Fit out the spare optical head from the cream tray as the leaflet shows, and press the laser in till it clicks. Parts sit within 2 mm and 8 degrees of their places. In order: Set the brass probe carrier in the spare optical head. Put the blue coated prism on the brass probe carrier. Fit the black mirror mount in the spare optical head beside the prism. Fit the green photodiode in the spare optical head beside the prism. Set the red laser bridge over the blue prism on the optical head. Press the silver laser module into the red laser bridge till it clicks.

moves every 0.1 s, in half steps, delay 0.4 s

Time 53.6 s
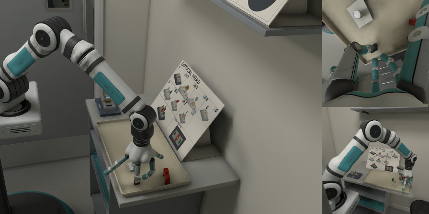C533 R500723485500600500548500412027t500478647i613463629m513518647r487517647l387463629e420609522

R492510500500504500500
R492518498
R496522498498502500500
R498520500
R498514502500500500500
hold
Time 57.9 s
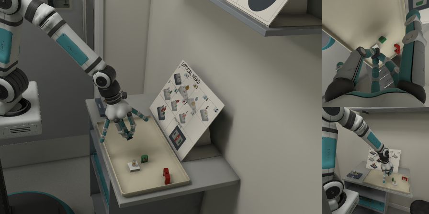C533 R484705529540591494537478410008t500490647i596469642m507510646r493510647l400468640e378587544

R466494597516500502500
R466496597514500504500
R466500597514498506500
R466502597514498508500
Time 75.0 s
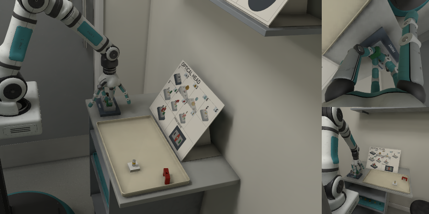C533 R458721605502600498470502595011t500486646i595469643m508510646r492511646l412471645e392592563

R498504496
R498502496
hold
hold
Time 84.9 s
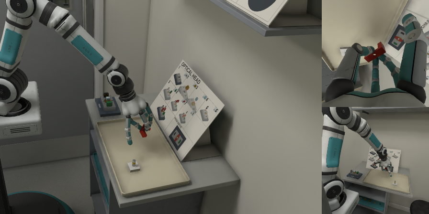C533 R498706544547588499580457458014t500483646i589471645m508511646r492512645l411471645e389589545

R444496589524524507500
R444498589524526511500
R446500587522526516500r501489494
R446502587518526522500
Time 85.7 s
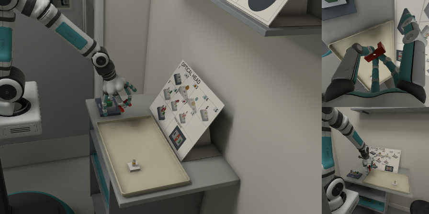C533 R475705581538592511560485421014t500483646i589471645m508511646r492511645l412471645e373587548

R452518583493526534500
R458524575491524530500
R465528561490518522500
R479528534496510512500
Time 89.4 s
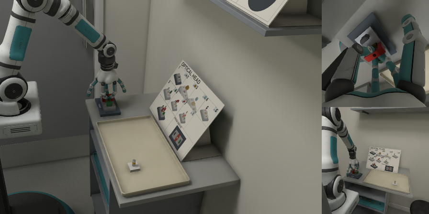C533 R456719613504600503531502405014t500483646i589471645m509511646r491511646l411471645e391592564

R498502498t500503498m500498499r500498499
Rt500499500m501500500r499500500
Rm501500500r499500500
Rt500499500m501500500r499501500
Rt500499500m501501500r499501500
Rt500496500i503499499m503504500r496504500l497499499
Rt500494500i512496494m506507500r494506500l489497494
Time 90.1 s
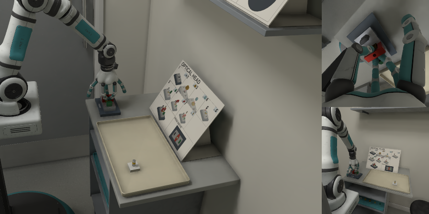C533 R456720613504600503531502405017t500481646i589471645m509512647r491513646l411471645e391592564

Rt500496500i515496491m505506500r496505500l487496492
Rt500499500i513496492m503503500l484495490
R500496496i509498494l488496492
R500484498i509497492
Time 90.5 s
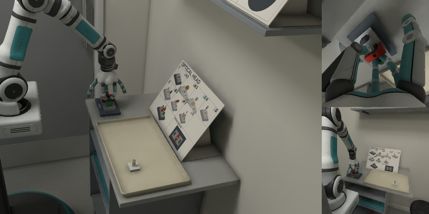C533 R456720613504600503531502405028t500476647i596468642m512517646r487517646l406469642e391592564

R500472494i506498495l493498495
R506462478504504494500l495498495
R513460456510510488500i503499497l496499496
R520468430516516480500i504499496
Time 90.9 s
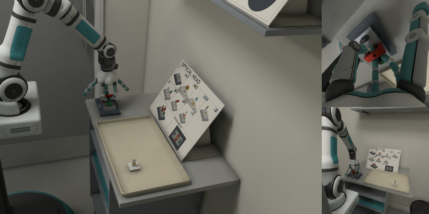C533 R456719613504600503531502405031t500476647i607465635m514519646r486519646l393465634e390591564

R528478413519522472500
R530486407517524468500
R532492405513526470500
R534494405509526476500
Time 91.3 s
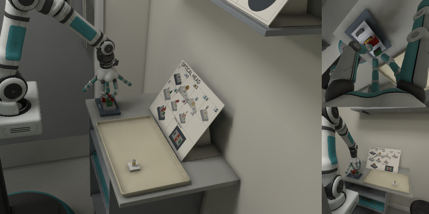C533 R460711602516598511523507403031t500476647i611464631m514519646r486519646l388464629e382588556

R534496403508526480500
R536498403504528486500
R536500403500528494500
R538502403500528498500
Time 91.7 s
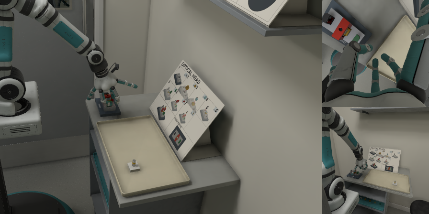C533 R468709582538591515506514401031t500476647i613464629m514519646r486519646l388464629e370586548

R538502401500528500500
R538502401498528502500
R538504403498528504500
R538506403500528508500
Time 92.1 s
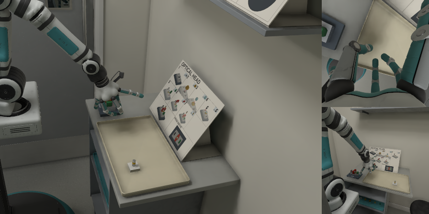C533 R475709564545589509489516402031t500476647i613464629m514519646r486519646l388464629e370586547

R538508403500528516500
R540510405501528524500
R540512407503526530500
R538514407505524536500
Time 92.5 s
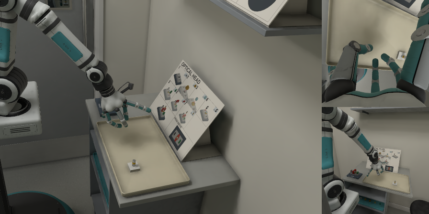C533 R484710540541591500466515407031t500476647i613464629m514519646r486519646l388464629e378587546

R536518411507524538500
R532524423507520534500
R527530437507516528500
R515528460502510516500
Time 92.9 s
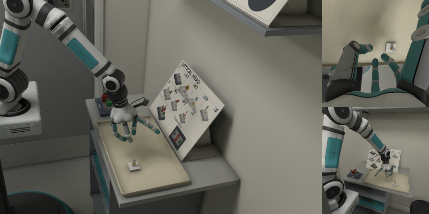C533 R491713519517598497446507416031t500476647i613464629m514519646r486519646l388464629e396592540

R504524482500504506500
R498512496
hold
hold
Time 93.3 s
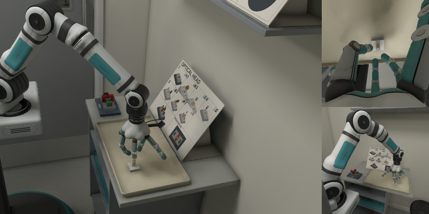C533 R496719508500600500437500422031t500476647i613464629m514519646r486519646l388464629e413601532

hold
hold
R498498502
hold
R500498502
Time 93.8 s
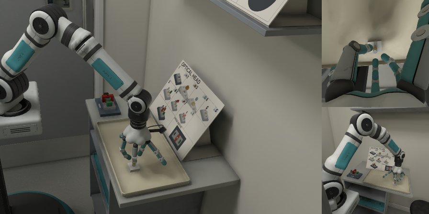C533 R496721507500600500437500423031t500476647i613464629m514519646r486519646l388464629e415602532

hold
hold
hold
R496500500500488500500
R494502498500472500500
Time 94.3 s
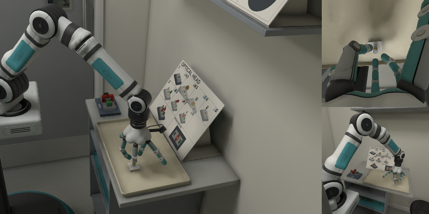C533 R496721508500600500437500423031t500476647i613464629m514519646r486519646l388464629e415602532

R492504498500456498500
R492508498500444498500
R494516498500446500500
R494524498500456500500
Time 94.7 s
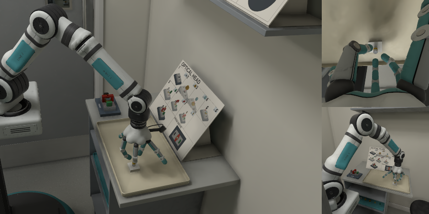C533 R496721508500600500445500417031t500476647i613464629m514519646r486519646l388464629e415602532

R496524498500474500500
R496518498
R498510500
R498502500
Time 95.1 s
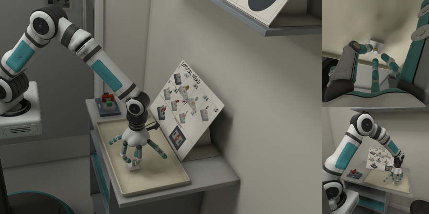C533 R495725507500600500480500402031t500476647i613464629m514519646r486519646l388464629e415603531

hold
hold
Rt500502500m499499500r501499500
Rt500505500m497497500r502497500
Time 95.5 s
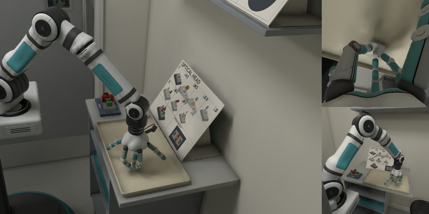C533 R495728507500600500484500401031t500476647i613464629m514519646r486519646l388464629e417604531

hold
Rt500505500m497496500r503497500
Rt500505500m497496500r503496500
Rt500505500m497496500
Rt500505500m497496500r503496500
Rt500505500m497496500r503496500
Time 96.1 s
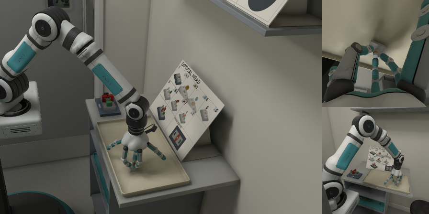C533 R494728507500600500484500401022t500482647i613464629m511516647r489516646l388464629e417604531

Rt500505500m497496500r503496500
Rt500500499m499499500r503496500
Rt500500499r502497500
Rt500517489i498501502m491487490r508489491l501500501
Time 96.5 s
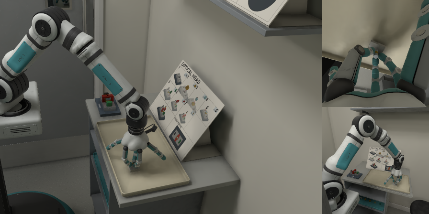C533 R494728507500600500484500401013t500487647i613464629m509512647r491512647l388464629e417604531

Rt500531477i495502505m483477480r515479481l503501503
Rt500531477i494502505m483477480r515479481l505501504
Rt500529478i494502505l506502505
Rt500528479i494502505l506502505
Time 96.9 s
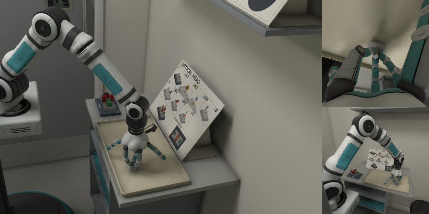C533 R494728507500600500484500401008t500489646i612464630m508510647r493509646l388464629e417604531

Ri494502505l506502505
Ri494502504l506502504
Ri494502504l506502504
R498496500i494502504l506502504
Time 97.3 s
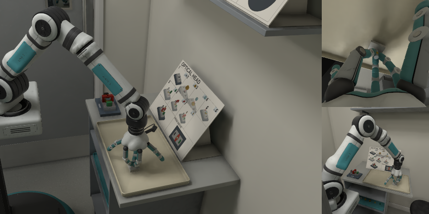C533 R494728507500600500484500401007t500490646i606466635m507511646r494509646l393465634e417604531

R498486500i493502504l506502504
R498472504500500498500
R490458520498500492500l506502503
R481450538496500486500i496501502m484476480l506502503
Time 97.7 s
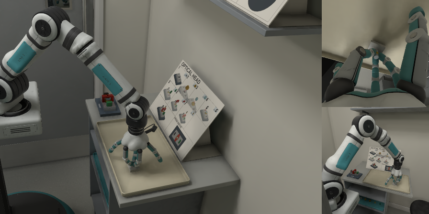C533 R494728507500600500484500401007t500490646i599468640m507511646r494509646l400468639e417603531

R471452563493500474500
R466462579493502466500i496501502l503501502
R462472589495500462500l503501502
R460478591499500464500
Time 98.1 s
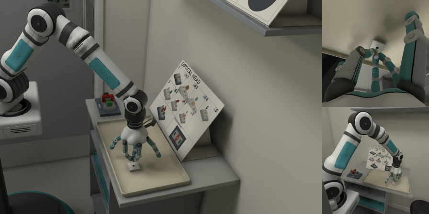C533 R493720511506600498484499401007t500490646i593470643m507511646r494509646l407470642e409598534

R460482591503500470500
R462484591506500478500t500529477m483475478r515478480
R462488593508498486500t500532473m481473475r517475476
R464490593512498492500t500535469m480470471r519473473
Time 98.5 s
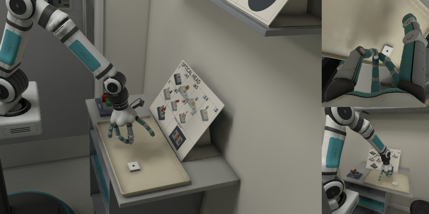C533 R486713530532595494483500401007t500490646i590471645m507510646r494509646l410471645e388589543

R464490593512498498500t500536467m479469469r520472471
R464492593512498502500
R464494593512498504500
R466494595512498506500
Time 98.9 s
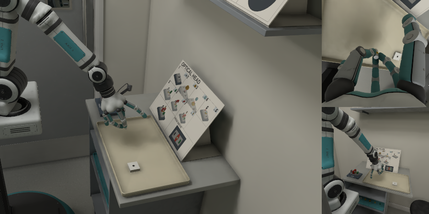C533 R478710551544590499484507402006t500490646i590471645m507510646r494509646l411471645e375587547

R466494595510498512500
R466496595506498518500
R466496595503500524500
R468496593499500528500
